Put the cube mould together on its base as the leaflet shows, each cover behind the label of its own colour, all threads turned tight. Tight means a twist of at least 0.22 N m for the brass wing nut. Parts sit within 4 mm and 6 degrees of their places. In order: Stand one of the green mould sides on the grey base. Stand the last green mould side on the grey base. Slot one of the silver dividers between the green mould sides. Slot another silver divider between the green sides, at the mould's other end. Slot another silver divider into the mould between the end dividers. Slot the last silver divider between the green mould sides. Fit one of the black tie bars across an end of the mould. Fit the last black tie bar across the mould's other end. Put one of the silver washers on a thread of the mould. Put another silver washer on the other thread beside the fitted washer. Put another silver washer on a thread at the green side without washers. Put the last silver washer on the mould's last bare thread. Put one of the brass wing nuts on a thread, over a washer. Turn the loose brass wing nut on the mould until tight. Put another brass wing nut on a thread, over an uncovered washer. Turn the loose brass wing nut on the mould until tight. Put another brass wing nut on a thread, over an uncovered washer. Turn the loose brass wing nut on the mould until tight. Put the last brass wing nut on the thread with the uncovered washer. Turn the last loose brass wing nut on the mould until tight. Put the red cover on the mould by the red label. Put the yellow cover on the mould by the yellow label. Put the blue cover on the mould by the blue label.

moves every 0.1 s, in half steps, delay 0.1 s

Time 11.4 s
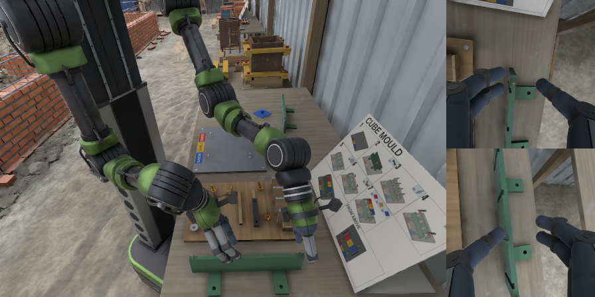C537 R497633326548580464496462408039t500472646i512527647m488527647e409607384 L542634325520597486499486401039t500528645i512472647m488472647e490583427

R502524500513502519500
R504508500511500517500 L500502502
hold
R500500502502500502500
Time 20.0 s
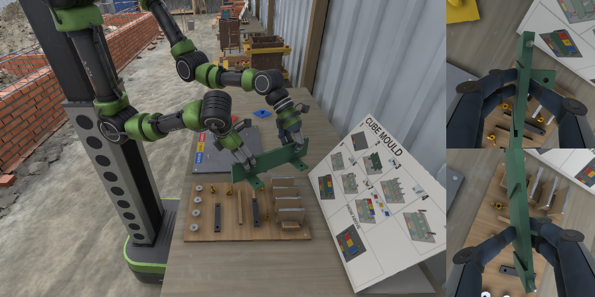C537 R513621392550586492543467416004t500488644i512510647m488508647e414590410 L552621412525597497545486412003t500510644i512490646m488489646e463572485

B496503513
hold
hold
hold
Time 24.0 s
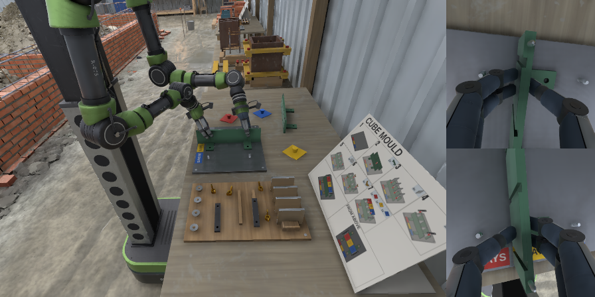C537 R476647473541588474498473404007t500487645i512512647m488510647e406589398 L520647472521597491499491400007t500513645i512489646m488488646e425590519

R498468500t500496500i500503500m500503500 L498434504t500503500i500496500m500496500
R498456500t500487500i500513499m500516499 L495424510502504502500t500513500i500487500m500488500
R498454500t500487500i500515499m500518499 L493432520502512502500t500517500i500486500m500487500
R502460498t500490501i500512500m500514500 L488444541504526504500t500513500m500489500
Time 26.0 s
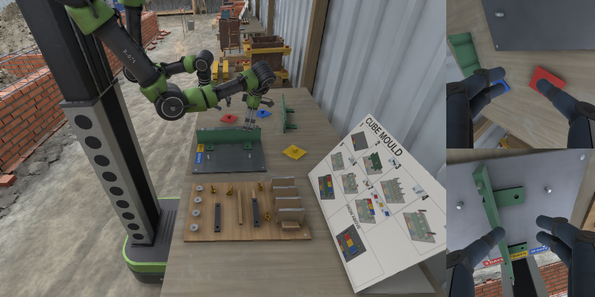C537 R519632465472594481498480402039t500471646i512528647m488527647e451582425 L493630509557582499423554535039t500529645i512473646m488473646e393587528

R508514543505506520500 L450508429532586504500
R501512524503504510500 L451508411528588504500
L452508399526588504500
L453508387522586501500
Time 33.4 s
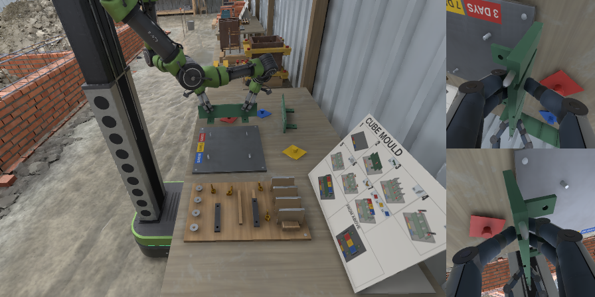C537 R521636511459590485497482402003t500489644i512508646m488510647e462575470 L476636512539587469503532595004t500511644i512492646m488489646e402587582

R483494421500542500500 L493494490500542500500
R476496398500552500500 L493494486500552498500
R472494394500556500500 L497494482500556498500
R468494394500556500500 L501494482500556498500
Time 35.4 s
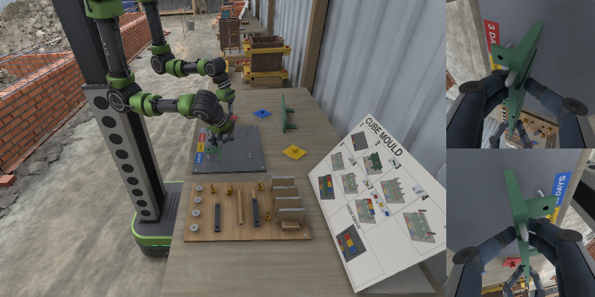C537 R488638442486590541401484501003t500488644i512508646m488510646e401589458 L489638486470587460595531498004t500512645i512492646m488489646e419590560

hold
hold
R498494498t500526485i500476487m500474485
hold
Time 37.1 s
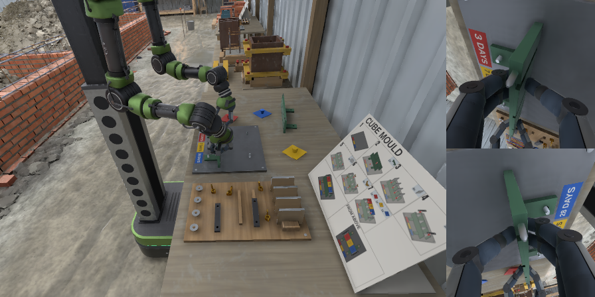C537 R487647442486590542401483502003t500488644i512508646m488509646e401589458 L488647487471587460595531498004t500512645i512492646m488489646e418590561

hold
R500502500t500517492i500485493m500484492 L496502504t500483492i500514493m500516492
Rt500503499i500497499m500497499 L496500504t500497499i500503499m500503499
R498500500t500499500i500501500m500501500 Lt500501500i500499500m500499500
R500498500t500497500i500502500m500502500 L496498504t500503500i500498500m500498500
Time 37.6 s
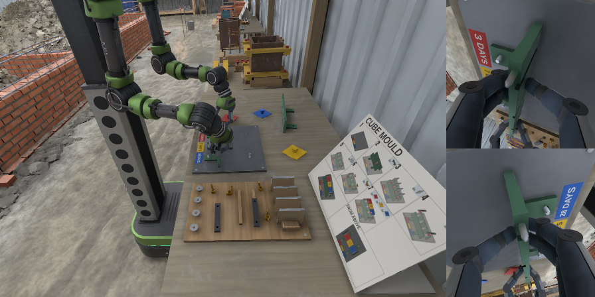C537 R487647442486590542401484502006t500487644i512509647m488511647e401589458 L488647487471587460595531498007t500513645i512491647m488488646e419590561

R500484500t500497500i500503500m500503500 L496484504t500503500i500497500m500497500
R500450502t500494500i500508499m500507499 L496452504t500506500i500492500m500494500
R500422502500494500500t500485501i500519499m500517499 L498428504500494500500t500515500i500483500m500486500
R504418502500482500500t500488501i500516500m500514500 L500426508500482500500t500512500m500488500
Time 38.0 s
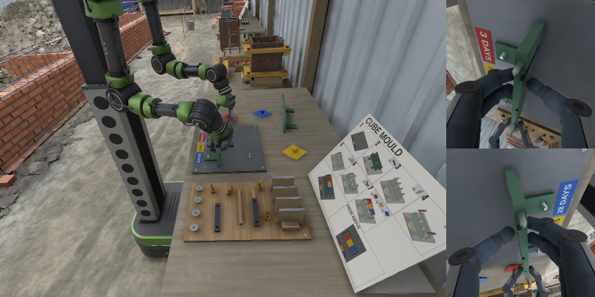C537 R488640442485590541401484501020t500480645i512517646m488518646e401589458 L489640487471587460595531499020t500520645i512484647m488482647e418590561

R514434499498462500500i500511500 L503440516500462500500
R528456498498438498500i500503500m500503500 L510458527502438500500m500496500
R538474498496420496500 L516472535502418500500
R542488498496410496500 L520484537502408498500
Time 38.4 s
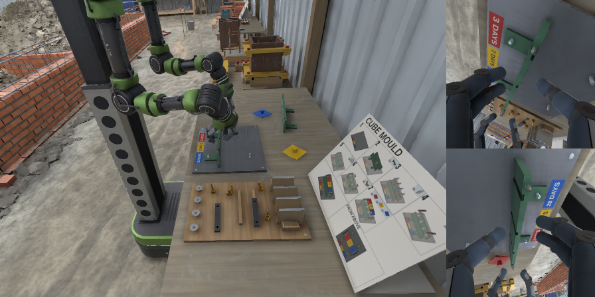C537 R491631442476591535404484476038t500472645i512528646m488527646e408590455 L490632490482587455592531524038t500528645i512473647m488473647e416590562

R544494501494406492500 L520492539500404498500
R544496503493404488500 L520496539500402496500
R540496506489404481500 L520498539498402496500
R537496510483406477500 L520500537496402494500
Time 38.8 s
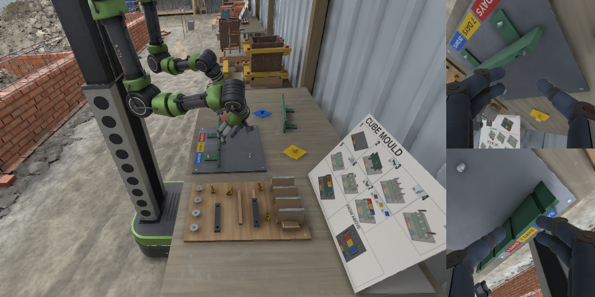C537 R499630441466593513433486427038t500472645i512527646m488527646e423590448 L495631497512588453562530572038t500528645i512473647m488473647e412590566

R535496512480410473500 L520500535492402494500
R535498512476412471500 L522502535490402493500
R535498514472412470500 L524500535486404493500
R535498516468412470500 L524502533483404491500
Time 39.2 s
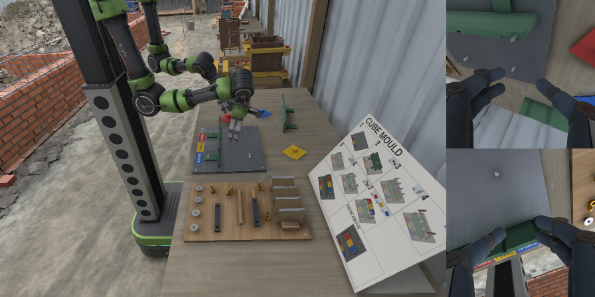C537 R507630443486597482486480403038t500472645i512527646m488527646e428589449 L500631505543584467505534594038t500528645i512473647m488473647e413590566

R535498516466414472500 L524500533481404491500
R535498518463414476500 L524502533478404493500
R535500520463412480500 L526502534474406492500
R537500522461412486500 L528502534470408492500
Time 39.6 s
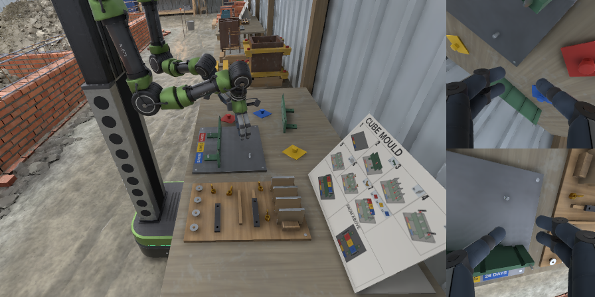C537 R514630445517591461532458415038t500472645i512527646m488527646e426590451 L505631511561578488455547576038t500528645i512473647m488473647e416590563

R537500522461410490500 L530502534468408492500
R539500524462410494500 L532500534468408494500
R539500526464410500500 L532500534468408498500
R540500528464410506500 L532500534466408502500
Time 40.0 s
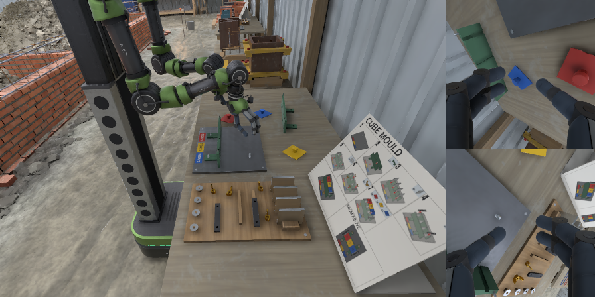C537 R521630449542581458564441450038t500472645i512527646m488527646e424590452 L510632517565575507428559537038t500528645i512473647m488473647e419590560

R535500526467422508500 L528500530470420502500
R521500519480450507500 L519498519482448503500
hold
R500498502
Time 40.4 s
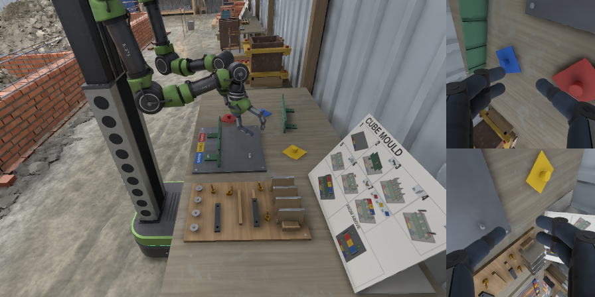C537 R527630453555576465579439492038t500472645i512527646m488527646e426589453 L515632522557579523420560493038t500528645i512473647m488473647e425590557

hold
hold
L498500502
hold
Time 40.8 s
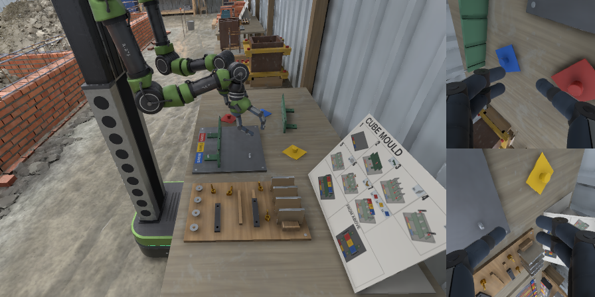C537 R527630453555576465579439492038t500472645i512527646m488527646e426589453 L515632522557579523420560493038t500528645i512473647m488473647e425590557

L500500504
hold
hold
hold
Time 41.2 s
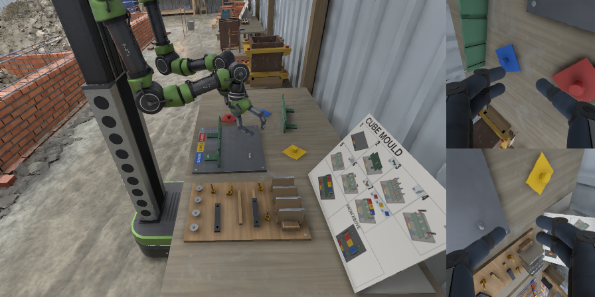C537 R527630453555576465579439492038t500472645i512527646m488527646e426589453 L515632522557579523420560493038t500528645i512473647m488473647e425590557

R513498513490468507500 L511500513490468503500
R529498524477438517500 L527500526479436509500
R540498532469416524500 L540500532471414516500
R544498535468414528500 L544500535471410520500
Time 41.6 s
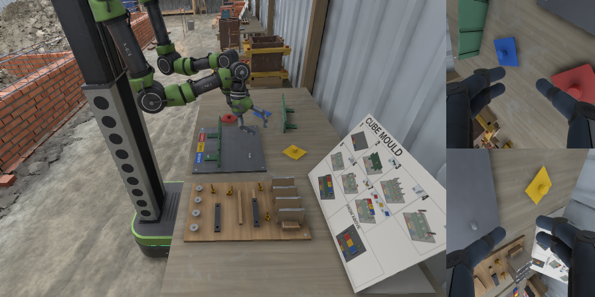C537 R530630455558576472581444516038t500472645i512527646m488527646e428589454 L518632525548583529423556470038t500528645i512473647m488473647e428589555

R542498537470414532500 L544500535471410524500
R542496539472414536500 L542498535472410526500
R540498540472412538500 L542498535476412531500
R540498540474412539500 L544498535478412533500
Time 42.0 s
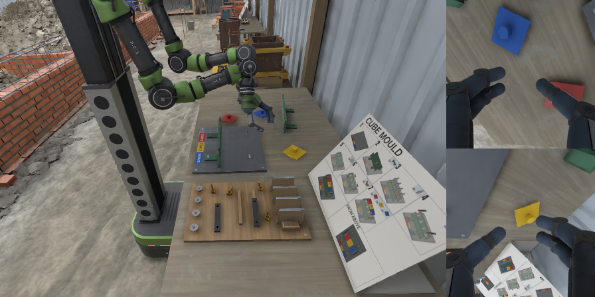C537 R539630463551585489564471571038t500472645i512527646m488527646e440587458 L526633532512594531451533419038t500528645i512473647m488473647e445585553

R540498542478412537500 L546500535480410533500
R541498545482410533500 L548502535482408529500
R541500549484408527500 L548502535484408525500
R541502551487406521500 L550500535487406519500
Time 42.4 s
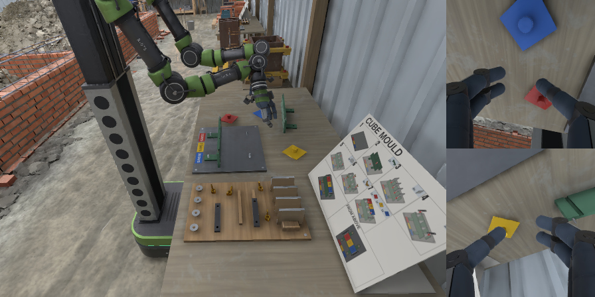C537 R546631470536593500526490596038t500472645i512527646m488527646e447584461 L533633537482596520492518402038t500528645i512473647m488473647e457581555

R541502554491404516500 L552500533489406511500
R543500557493404512500 L556502533492404504500
R543502559494402506500 L560504532494404498500
R545504559494402504500 L566504530496402494500
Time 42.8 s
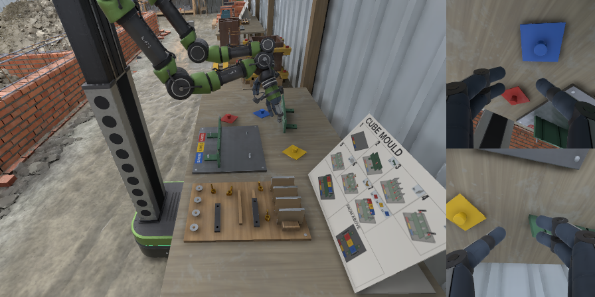C537 R555631482521597513461496592038t500472645i512527646m488527646e454581464 L544634544470595495554513417038t500528645i512473647m488473647e465577561

R544508563496402502500 L575504526499404490500
R546508565496402500500 L585506521501404488500
R544512567498404500500 L603508512503412484500
R544514565498408498500 L614510505503424484500
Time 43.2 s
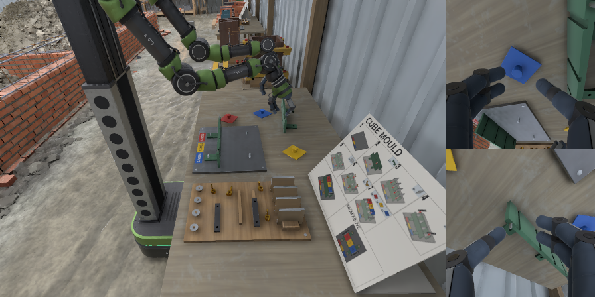C537 R562633493511598518420498560038t500472645i512527646m488527646e458578465 L557635548481596481589509455038t500528645i512473647m488473647e465577563

R535520554498424498500 L600512496505450484500
R526522540500444498500 L573512490505474488500
R511518523500468498500 L539508490
hold
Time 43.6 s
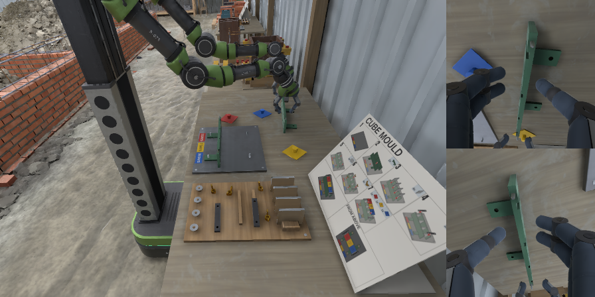C537 R568637502502598520402498519038t500472645i512527646m488527646e466573468 L575638547494598479599503484038t500528645i512473647m488473647e474571562

hold
hold
hold
hold
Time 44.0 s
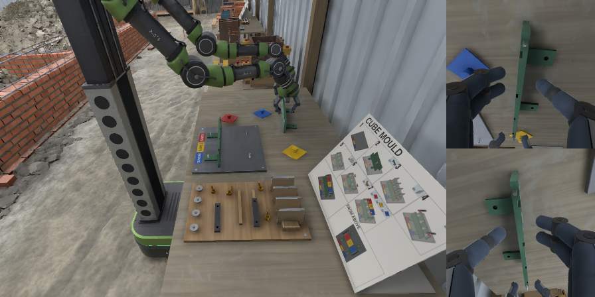C537 R568637503503598520401499516038t500472645i512527646m488527646e467573468 L576638547495598479599502484038t500528645i512473647m488473647e475570561

hold
L498498496
hold
hold
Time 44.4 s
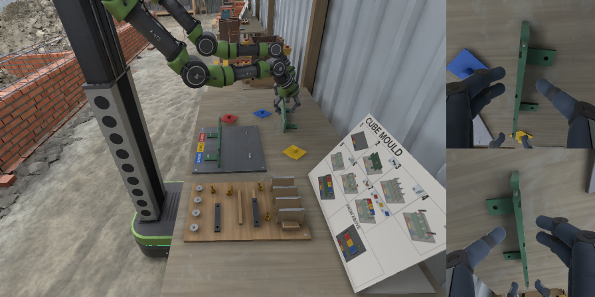C537 R568638503502598520401499516038t500472645i512527646m488527646e467573468 L576638547495598479599502484038t500528645i512473647m488473647e475570561

hold
hold
hold
R500520500502500502500t500505500i500496500m500496500 L498518500t500496500i500506500m500505500
R502540502 L498538500
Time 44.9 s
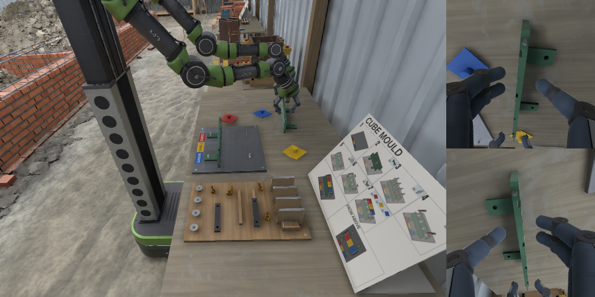C537 R568638503502598520401499516038t500472645i512527646m488527646e467572468 L576638547495598480599502484038t500528645i512473647m488473647e475570561

R500552502i500496500m500496500 L496550500t500496500m500505500
R498550500t500505500i500496500m500496500 L496548500t500496500i500506500m500505500
R498540500t500505500i500496500m500496500 L496538500t500496500i500506500m500505500
R498528500t500505500i500496500m500496500 L498526500500498498500t500496500i500506500m500505500
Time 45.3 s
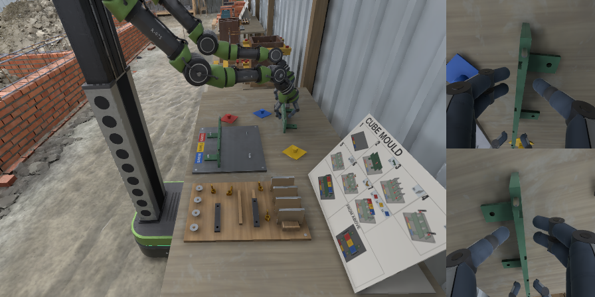C537 R569646503501598521401498516029t500477645i512523646m488523646e470571469 L576646547495598480599502483028t500524645i512479647m488478647e477569561

R496514500t500505500i500496500m500496500 Lt500496500i500506500m500505500
Rt500505500i500496500m500496500 L496504498t500496500i500506500m500505500
Rt500505500i500496500m500496500 Lt500496500i500506500m500505500
R498498498t500505500i500496500m500496500 Lt500496500i500506499m500505500
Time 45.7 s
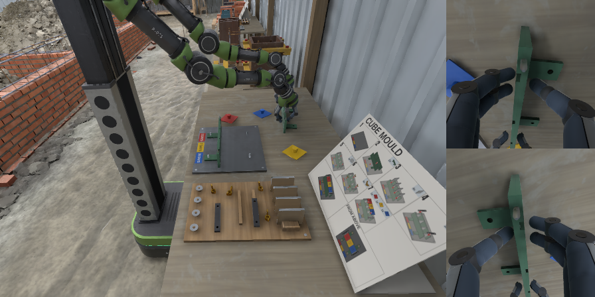C537 R569650503501598521401498516017t500484645i512518646m488518646e471570469 L576650547495598479599501484016t500519645i512486647m488484647e478568561

Rt500505500i500496500m500496500 Lt500496500i500506499m500505500
Rt500500501i500496500m500496500 Lt500496500i500501499m500505500
Rt500499500i500496500m500496500 Lt500496501m500505500
Ri500496500m500496500 Lt500501500i500499500m500502500
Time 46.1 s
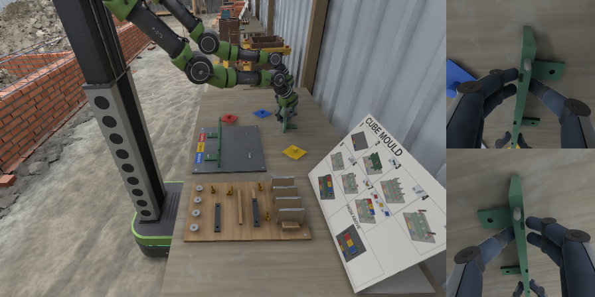C537 R569650503502598521401498516009t500487646i512514646m488513646e471569469 L576650547495598479599501484008t500515645i512489647m488489647e478568561

Ri500496500m500496500 Lt500490495i500510496m500508496
Ri500495500m500495500 Lt500478488i500519492m500517491
Ri500498500m500501500 Lt500470482i500525488m500524487
Rt500513495i500492497m500492497 L498496500
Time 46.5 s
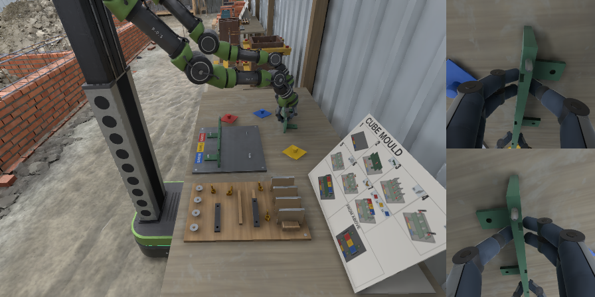C537 R569650503501598521401498516008t500485646i512510647m488510647e471569469 L576650547495598479599501484004t500513644i512492646m488492646e478568561

Rt500524487i500484492m500484492 Li500522488m500522488
R496496500t500532480i500478487m500477487 L496494500
R496490500t500530482i500478488 L496488500
R496482498i500477488m500477488 L496482500
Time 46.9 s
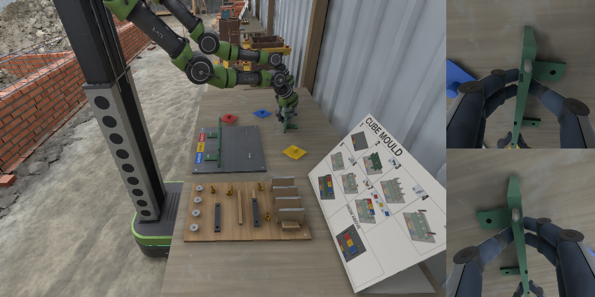C537 R569650503501598521401498516003t500489644i512509646m488509646e471570469 L576650547495598480599502484003t500512644i512492646m488492646e478568561

R496470498 L498470500
R498454498 L498454500
R496440498 L498438500
R496430498 L496428502
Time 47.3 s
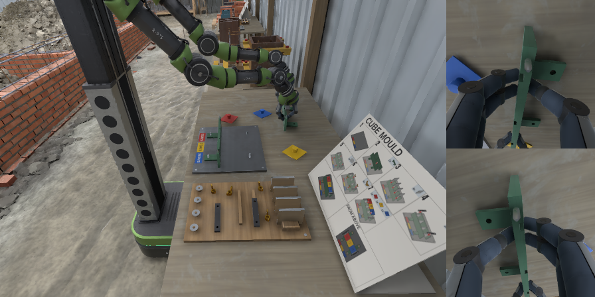C537 R569646503501598521401498516003t500489644i512509646m488509646e469571469 L576646547495598479599502484003t500512644i512492646m488492646e476569561

R496444498 L496442500
hold
R496488498
hold
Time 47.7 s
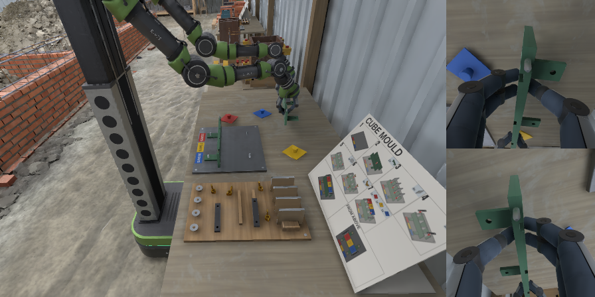C537 R569638503501598521401498516003t500489644i512509646m488509646e468572468 L576638547495598480599502484003t500512644i512492646m488492646e474571561

hold
R471490514 L471488516
R442488531 L442486535
R417488547 L417488551
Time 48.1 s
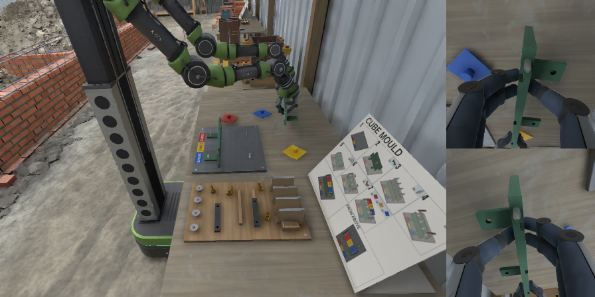C537 R565638506501598521401498516003t500489644i512509646m488509646e464574468 L572638549495598480599502484003t500512644i512492646m488492646e470574562

R407486553 L409486555
R405486554 L407486557
R407488555 L407488557
R409490555 L409490557
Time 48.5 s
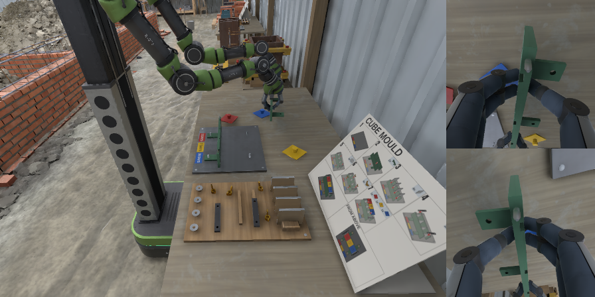C537 R549637516502598521401498516003t500489644i512509646m488509646e452581469 L556637559496598479599501484003t500512644i512492646m488492646e454583565

R409490553 L409490557
R409488553 L409488557
R409488553 L409488555
R415488547 L415488551
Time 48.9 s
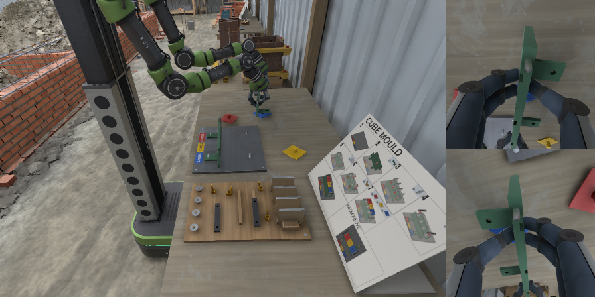C537 R533636526502598521401498516003t500489644i512509646m488509646e442584469 L540636569496598479599501484003t500512644i512492646m488492646e440587566

R428490540 L427490542
R455492523 L454490527
R479494509
hold
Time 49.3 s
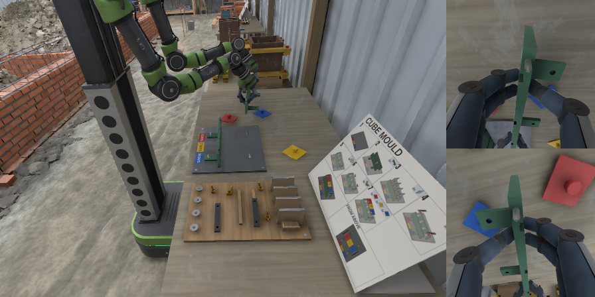C537 R524636531502598521401498516003t500489644i512509646m488509646e437586469 L531636575496598479599501484003t500512644i512492646m488492646e433589566

hold
Rt500528484i500476487 L498494498
R496492496
B501495500
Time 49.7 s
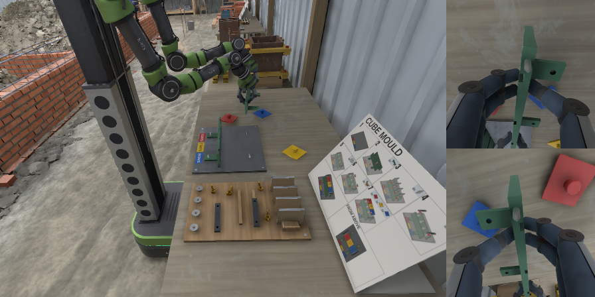C537 R524636531501598521401498516003t500489644i512509646m488509646e437586469 L531636575495598480599502484003t500512644i512492646m488492646e432589566

B502486500
B503474500
B504464500
B505455500
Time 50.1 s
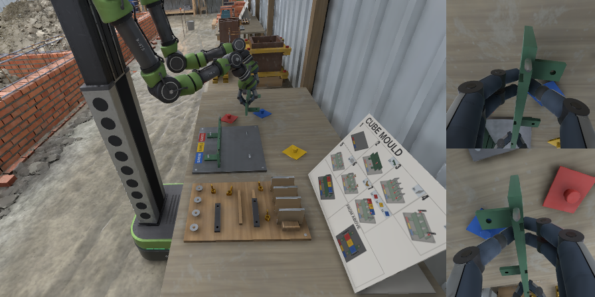C537 R524636523501598520401498516003t500489644i512509646m488509646e438586459 L532636566495598479599501484003t500512644i512492646m488492646e433589556

B507448499
B507442499
B508436500
B508433500
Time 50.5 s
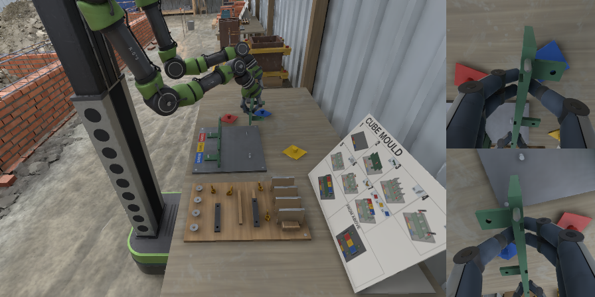C537 R527636496501598521401498516003t500489644i512509646m488509646e441586434 L534636540495598480599502484003t500512644i512492646m488492646e436589531

B509433500
Lt500473484i500523487 B508434500
B508436500
B507439499
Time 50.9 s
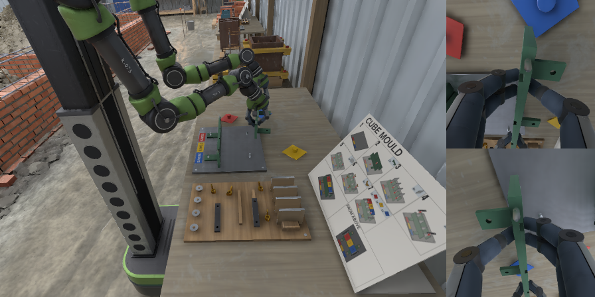C537 R530636468501598521401498516003t500489644i512509646m488509646e444586405 L537636511495598480599502484003t500513644i512492646m488492646e439589502

B507445499
B506452500
B505460500
B504468500
